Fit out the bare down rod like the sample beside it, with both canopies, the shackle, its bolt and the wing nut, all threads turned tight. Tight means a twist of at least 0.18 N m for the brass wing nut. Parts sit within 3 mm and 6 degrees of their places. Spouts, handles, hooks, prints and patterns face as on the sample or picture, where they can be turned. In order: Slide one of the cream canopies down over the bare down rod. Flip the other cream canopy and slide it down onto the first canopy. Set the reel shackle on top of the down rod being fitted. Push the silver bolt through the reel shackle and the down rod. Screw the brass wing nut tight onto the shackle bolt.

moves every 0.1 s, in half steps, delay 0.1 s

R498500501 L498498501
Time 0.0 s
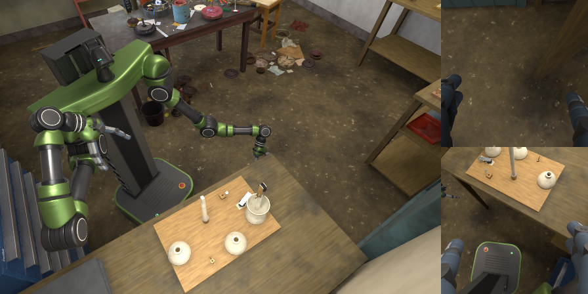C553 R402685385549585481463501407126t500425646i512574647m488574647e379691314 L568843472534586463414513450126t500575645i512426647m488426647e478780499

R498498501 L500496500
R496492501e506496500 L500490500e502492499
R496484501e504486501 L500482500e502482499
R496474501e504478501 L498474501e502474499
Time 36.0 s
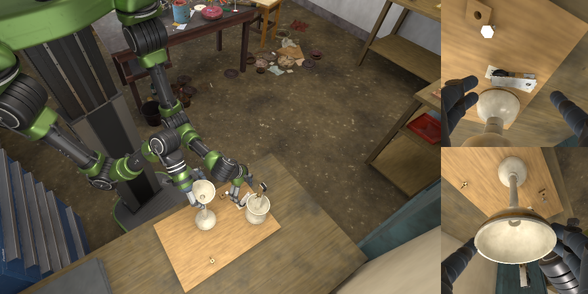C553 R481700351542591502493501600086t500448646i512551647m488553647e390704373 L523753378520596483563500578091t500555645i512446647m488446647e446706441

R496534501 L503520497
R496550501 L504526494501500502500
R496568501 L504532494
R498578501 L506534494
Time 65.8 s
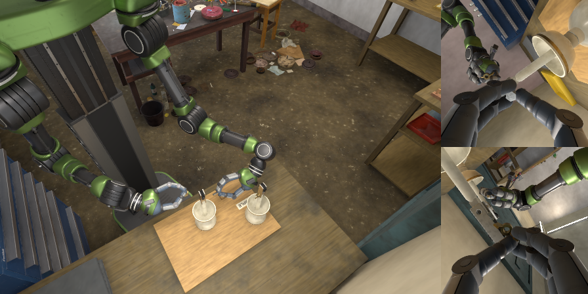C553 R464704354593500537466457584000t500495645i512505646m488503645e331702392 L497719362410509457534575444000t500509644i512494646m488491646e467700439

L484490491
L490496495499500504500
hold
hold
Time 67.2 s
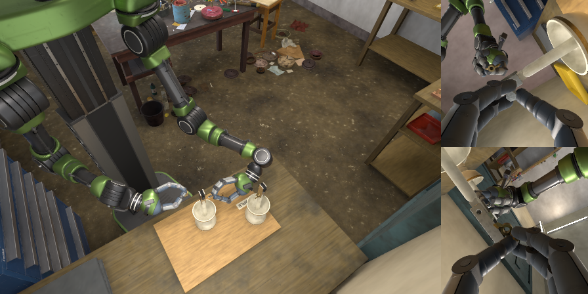C553 R464704354593500537466457584000t500495645i512505646m488503645e331702392 L493718358409496458525576440000t500509644i512494646m488492646e466700438

L489500493499502503500
L489500493
L487500494
L486498497
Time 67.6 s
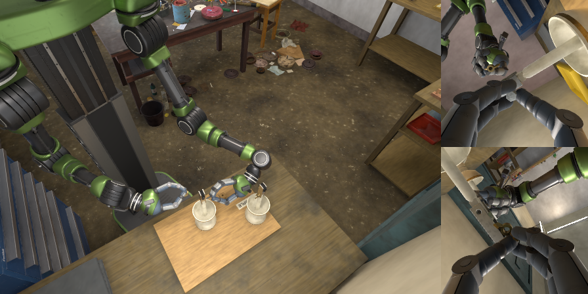C553 R464704354593500537466457584000t500495645i512505646m488503645e331702392 L492718356409494459523576440000t500509644i512494646m488492646e466700437

L486498497
L486498497
L488498496
L488498496
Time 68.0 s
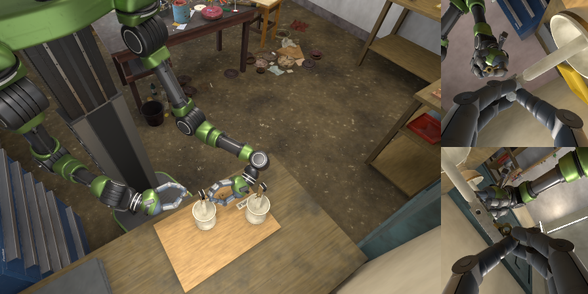C553 R464704354593500537466457584000t500495645i512505646m488503645e331702392 L490718355409494459523576440000t500509644i512494646m488492646e465700437

L488500496
L486500497
L486500497
L486498497
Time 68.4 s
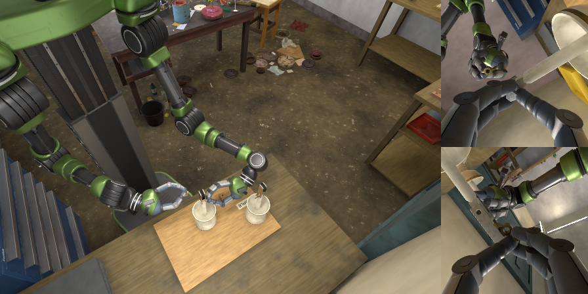C553 R464704354593500537466457584000t500495645i512505646m488503645e331702392 L488718354409494459523576440000t500509644i512494646m488492646e464701437

L487498494
L488498496
L490498497
L491498499
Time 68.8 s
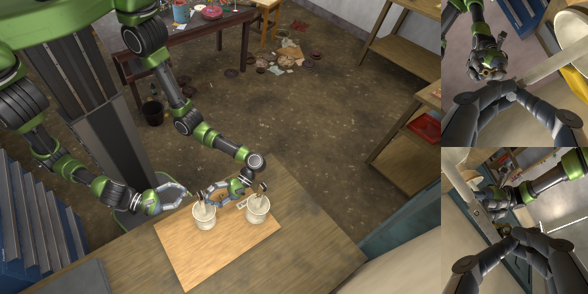C553 R464704354593500537466457584000t500495645i512505646m488503645e331702392 L486718353409494459523576440000t500509644i512494646m488492646e462701437

L491498499
L490498497
L498498501
hold
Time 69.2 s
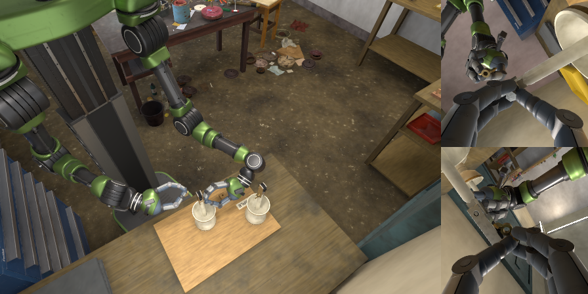C553 R464704355593500537466457584000t500495645i512505646m488503645e331702392 L485718353409494459523576440000t500509644i512494646m488492646e462701438

hold
hold
hold
hold
L497498499503498490500t500494498i500507497m500507497
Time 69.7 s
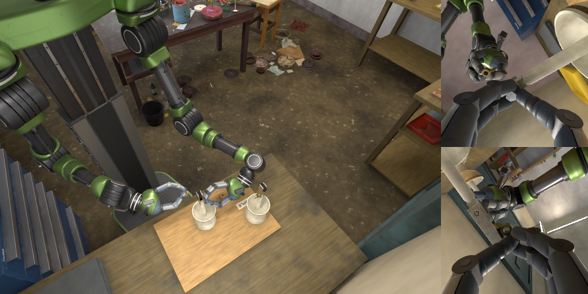C553 R464704354593500537466457584000t500495645i512505646m488503645e331702392 L485718353409494459523576440000t500509644i512494646m488492646e462701437

L497496499508496482500t500498499i500502499m500503499
Lt500501500i500499500m500499500
L496496501505498492500t500502500i500498500m500498500
Lt500503500i500496500m500497500
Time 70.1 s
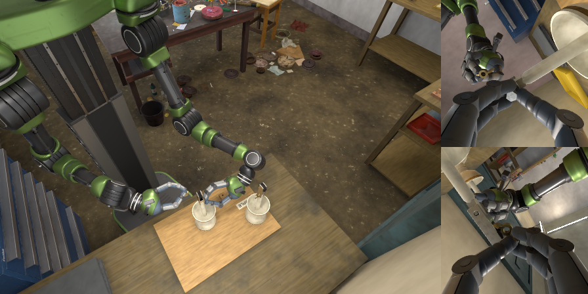C553 R464704354593500537466457584000t500495645i512505646m488503645e331702392 L485718353410502457529577443001t500510644i512493646m488491646e461702438

L499496503499500498500t500504500i500495500m500496500
Lt500508500i500487500m500491500
L504496505t500506501i500487501m500490501
L512496510i500492501m500493501
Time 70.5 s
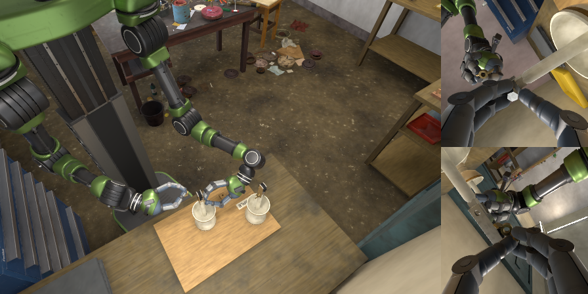C553 R464704354593500537466457584000t500495645i512505646m488503645e331703392 L485717353410504457530576443011t500515644i512488646m488486646e461702438

L522496513t500502501i500498501m500498501
L526494518i500501500
L524492519m500501500
L514484521
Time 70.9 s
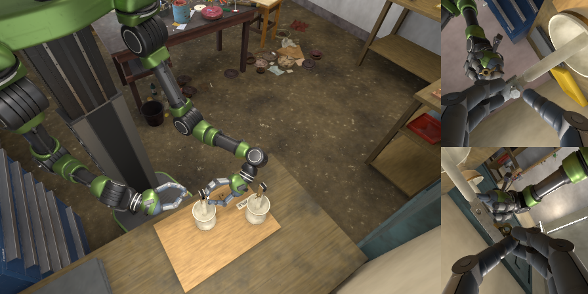C553 R464704354593500537466457584000t500495645i512505646m488503645e331702392 L489717355410504457530576443022t500519645i512480647m488480647e462701438

L501478521
L493478517
L489484510
L484492502
